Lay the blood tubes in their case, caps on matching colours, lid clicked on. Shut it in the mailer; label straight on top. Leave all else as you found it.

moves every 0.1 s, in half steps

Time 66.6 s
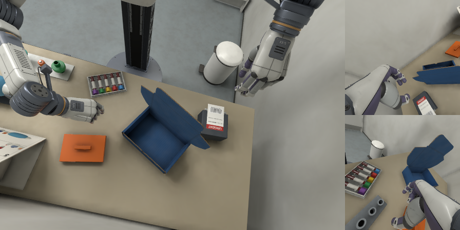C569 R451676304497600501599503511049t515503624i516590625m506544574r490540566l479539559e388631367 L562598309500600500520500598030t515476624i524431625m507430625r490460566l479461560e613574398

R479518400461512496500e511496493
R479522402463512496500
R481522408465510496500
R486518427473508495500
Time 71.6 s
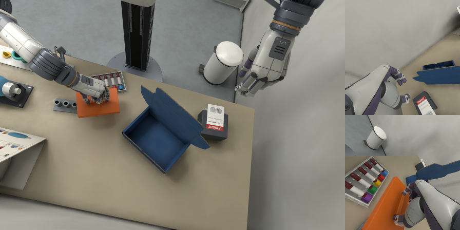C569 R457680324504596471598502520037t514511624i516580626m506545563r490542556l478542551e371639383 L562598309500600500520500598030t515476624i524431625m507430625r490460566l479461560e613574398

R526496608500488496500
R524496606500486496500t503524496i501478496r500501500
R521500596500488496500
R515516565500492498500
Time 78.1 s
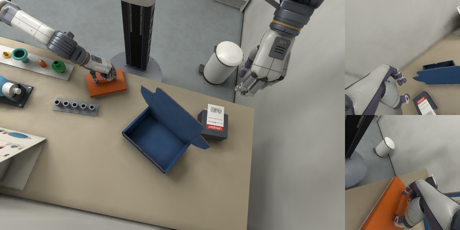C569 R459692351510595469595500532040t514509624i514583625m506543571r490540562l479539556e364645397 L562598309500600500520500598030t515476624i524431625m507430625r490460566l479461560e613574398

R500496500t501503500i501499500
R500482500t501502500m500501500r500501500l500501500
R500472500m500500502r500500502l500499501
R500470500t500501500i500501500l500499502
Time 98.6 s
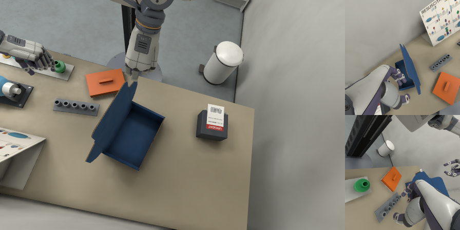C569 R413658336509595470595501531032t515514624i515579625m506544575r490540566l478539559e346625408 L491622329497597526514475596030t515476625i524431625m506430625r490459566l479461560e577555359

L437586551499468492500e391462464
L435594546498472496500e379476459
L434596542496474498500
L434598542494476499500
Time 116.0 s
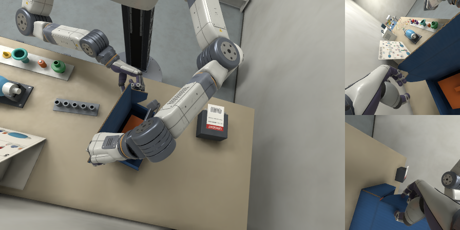C569 R492668323521549416596504526024t515519624i516574625m506543574r490540566l479539559e391668392 L476641264491597477597503478026t515474624i523433625m506433626r490460566l478461560e549609331

L431514492510530499500
Ri499500500 L440520501510530497500
L460514503508522497500
L480508502
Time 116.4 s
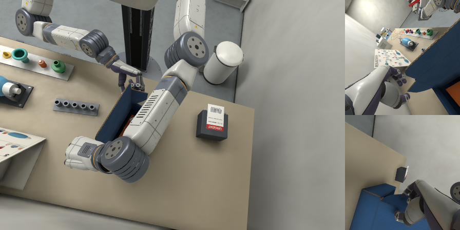C569 R492668323521549416596504526025t515519624i515574626m506543574r490540566l479539559e391668392 L464644264488598485592505460026t515474624i523433625m506433626r490460566l478461560e525605330

hold
L504500500
hold
Ri500500499
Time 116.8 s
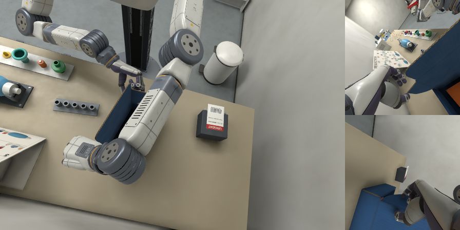C569 R492668323521549416596504526024t515519624i515574626m506543574r490540566l479539559e391668392 L464644264489598486591505459026t515474624i523433625m506433626r490460566l478461560e523605330

hold
hold
hold
Ri501499500 L500518498
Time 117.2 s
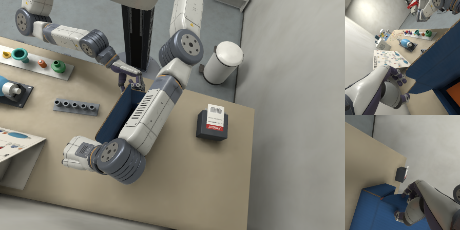C569 R492668323521549416596504526025t515519624i515575625m506543574r490540566l479539559e391668392 L464644264489598486591505459026t515474624i523433625m506433626r490460566l478461560e523605330

Ri501499501 L498534498
L496546500
L496544500500502500500
L498540500
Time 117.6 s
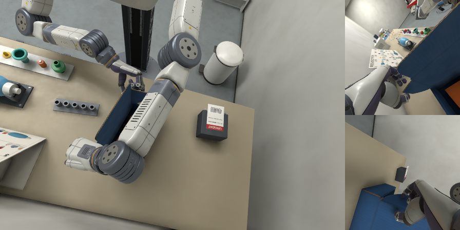C569 R492668323521549416596504526024t515519624i516574626m506543574r490540566l479539559e391668392 L463651264489598486591505459026t515474624i523433625m506433626r490460566l478461560e522609330

L498534500
Ri499499500 L498520500
hold
hold
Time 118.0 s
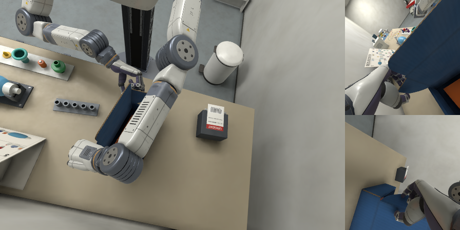C569 R492668323521549416596504526024t515519624i515574626m506543574r490540566l479539559e391668392 L463656264488598486591505458026t515474624i523433625m506433626r490460566l478461560e521611330

Lt500495500i500505500m500506500
hold
Lt500495500i500505500m500506500
Lt500495500i500505500m500506500
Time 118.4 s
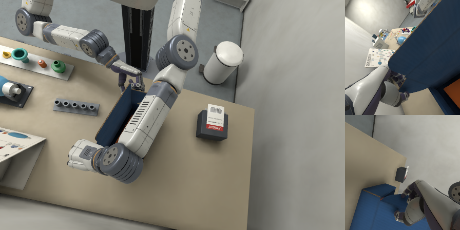C569 R492668323521549416596504526024t515519624i515574626m506543574r490540566l479539559e391668392 L463656264488598486591505458015t515469624i524438625m506439626r490460566l478461560e521611330

Lt500496500i500505500m500506500
Ri500499499 Lt500495500i500505500m500506500
Lt500495500i500505500m500506500
Lt499495500i500505500m500505500
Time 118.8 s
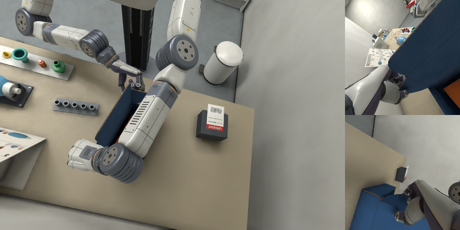C569 R492668323521549416596504526024t515519624i515574625m506543574r490540566l479539559e391668392 L463656264488598486591505458003t515463625i524444626m506447626r490460566l478461560e521611330

Lt499495500i500506500
Lt500495498i500502499m500503498
Ri500500501 Lt502485494i498506497m500508495r500500498l501499498
L500502498t503475488i497510494m499513492r500500497
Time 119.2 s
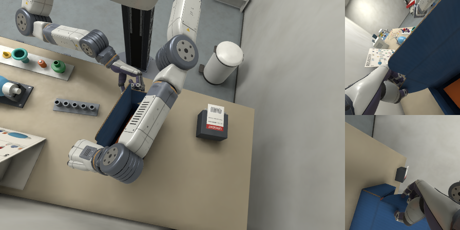C569 R492668323521549416596504526024t515519624i515574625m506543574r490540566l479539559e391668392 L463656264489598486591505458000t515461624i523448625m507448625r490460565l479461559e521611330

Lt503473487i497512494m498514492r500500497l501500497
Lr500500497l501500497
Lt503474488m496514492r500500497
Ri500500499 Lr500500497l500500498
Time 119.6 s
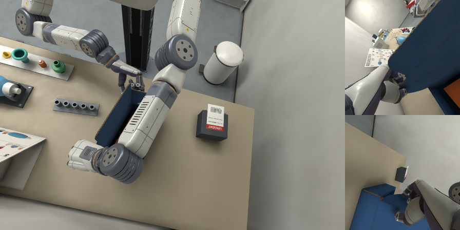C569 R492668323521549416596504526024t515519624i515574626m506543574r490540566l479539559e391668392 L463656264488598486591505458000t516460624i523448624m509448625r490460561l479460555e521610331

Lr500500497l500500498
hold
Li498511495r500499497l500499498
R500500498500502500500 L502500500502490500500
R500500496500506500500 L506500497504474500500e556512494
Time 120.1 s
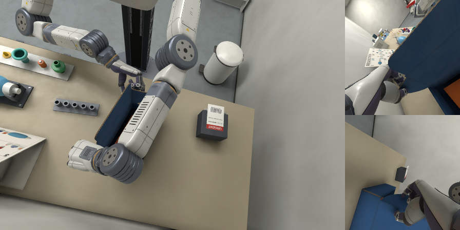C569 R492668323521549416596504526025t515519624i515575625m506543574r490540566l479539559e391668392 L463656264489598486591505460000t516460624i524448624m509448625r490459558l479460553e522611330

R500500496500508500500 L512500497506462499500t503474488i496510496m496515492r500499499l500499498
Ri500499501 L514500496506458499500
Ri499499501 L514500496506456499500
L512500497506454497500r499499499
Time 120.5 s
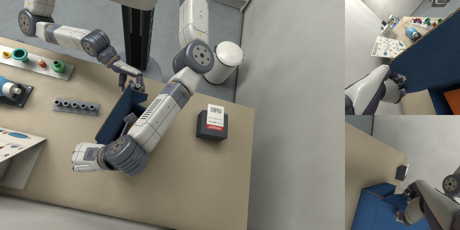C569 R492668323518549415597504523025t515519624i515575626m506543574r490540566l479539559e393669392 L465656263493599487599505486000t514460624i522448625m506448626r490458557l478459551e535614330

R498500500500502500500 L512500499506454499500
R500500498500506500500 L514500498506454499500
R502500498500510500500 L516500500508456501500e545492503
R504500498500512500500 L514502500508458499500
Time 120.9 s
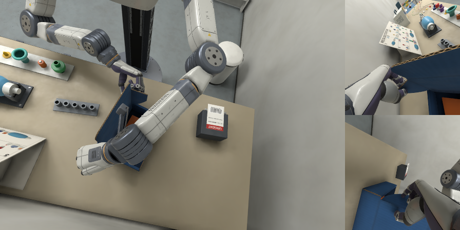C569 R491668322515549414598504520025t515519624i514575626m506543574r490540566l479539559e394670393 L468656263497599490599505516000t514460624i522449624m506447626r490458556l478459551e545614331

R504502498498514502500i501498499 L514502502506458499500t506474488i499509496m499516491r500499499
R504500496498516502500 L512502503506460501500
R504500496498516500500i501498499 L514502502506460501500
R504500496500516500500i500498500 L512502503506462501500
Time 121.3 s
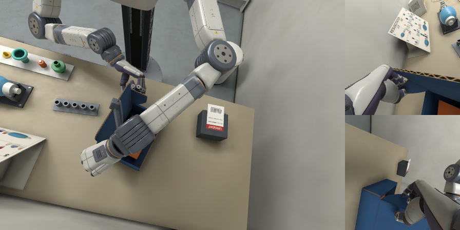C569 R492668322507549413599505510024t515519624i516574625m506543574r490540566l479539559e399674395 L471656263499600494591504542000t514461624i523449624m504447626r490457556l478459551e552612332

R502500496500516500500 L513502505506460501500
R502500496500516500500 L513502507506460501500
R502500496498516500500t500501500 L513502507506460501500e521480504
R502500496498516500500e534516514 L511502507506460501500t507473487i498508496
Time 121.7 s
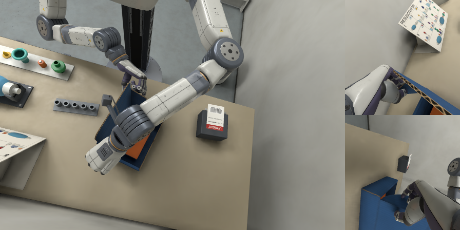C569 R492668321497549413600505499024t515519624i515573625m506543574r490540566l479539559e405676397 L473656264499600497577503564000t513461624i523449624m504448625r490457556l478459551e556610333

R502500496500514500500i499500500 L511502507506460501500
R501500494500514500500 L509500509506460503500
R501502494500516500500 L509502509506460503500
R502500496498516500500 L509502509504462504500
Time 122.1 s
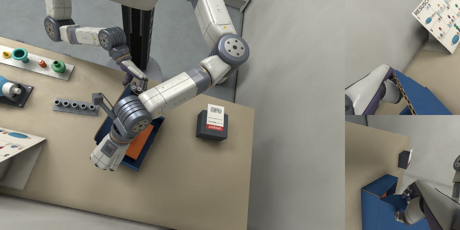C569 R492668321489548413599504490023t515520624i515573625m506543574r490540566l479539559e411679399 L475656266498600500557501582000t514461624i523449624m504448625r490457556l478459551e558607333

R502500496498516502500t500501500 L507500511504462504500
R502500496498514502500 L507500511504460504500
R500502496500512500500 L505500511504460502500
L505500511504460502500
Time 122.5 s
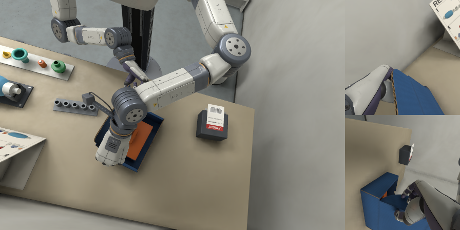C569 R492668320480548414598505480022t515521624i515573625m506543574r490540566l479539559e416680401 L477657268496600502534500594000t514460624i523448625m504448625r490457556l478459551e559606333

R502502498500502502500 L511502507507468505500
R509506495500500504500 L520510498510484517500
R515510492500502502500t500499500i501500500 L531516488513496525500
R517514490500502496500 L536522484516500530500
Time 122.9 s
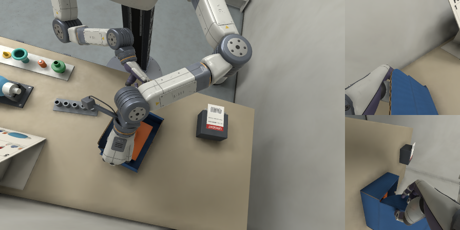C569 R493669319479548415598506479022t515521624i515573625m506543574r490540566l479539559e418680400 L480658269486599506521497598000t515460624i523448625m504449625r490457556l478459551e562608335

R515516492497502492500t500498500i500503500 L534526484516500530500
R511518493495502491500 L530528484516500530500
R509518495495504491500t500497500i499505500 L529528487513500529500e530528517
R509516493i499505500 L527532487513500529500e526530517
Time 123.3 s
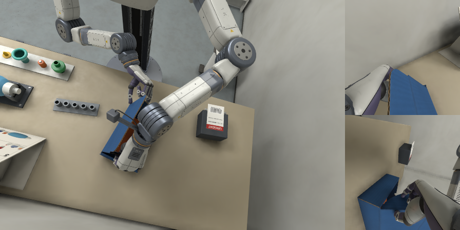C569 R496672318480547414597500477026t515519624i515576625m506543574r490540566l479539559e419681403 L485662266467593515522492597000t515460624i523448625m504449625r490457556l478459551e569614338

R509518493500504496500t500495500i499507500 L527534487514498531500e522532516
R509518495500504500500 L525538489516498530500
R508518497t500494500i500508500 L521540488512506531500
R506518497500500504500t500496500 L517540488506516534500
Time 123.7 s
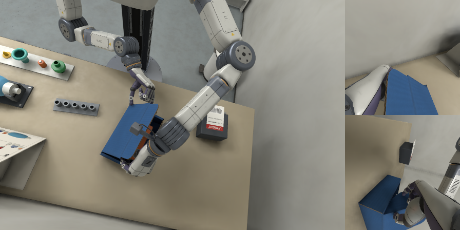C569 R498675318478547414597499475035t515514624i515583625m506543574r490540566l479539559e422682405 L489667264449583523524488596000t515460624i523448625m504449625r490457556l478459551e572621341

R504518498503496508500t500495500i500507500 L515542486500520536500
R504518498505494511500 L513542486496522539500i498511496m501513493
R502514500507496511500 L509536491495518531500
Ri500497500 L504522496
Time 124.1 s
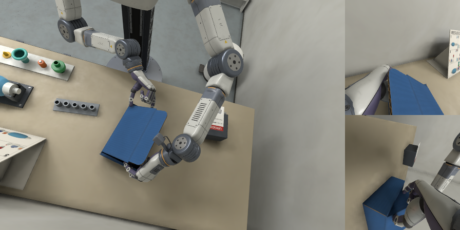C569 R498679317478548415597506478043t515509624i515590625m506543574r490540566l479539559e421681403 L492674262435570530539497592000t515460624i524447625m502449625r490457556l478459551e569633343

Ri500495500 L498508500499504506500
hold
Lt503474488i497512495
hold
